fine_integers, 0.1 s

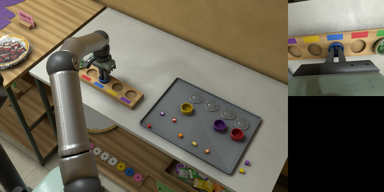R 570 350 45, 0 0 -100, 4 100 0, 13. Base. Camera -213 -367 1181, 54 34 -77, 55 -84 1
57049,34966,4504,654,31394,-60,1301,0,0,0

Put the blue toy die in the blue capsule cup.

56827,34940,4305,653,31393,-57,842,3,14,0
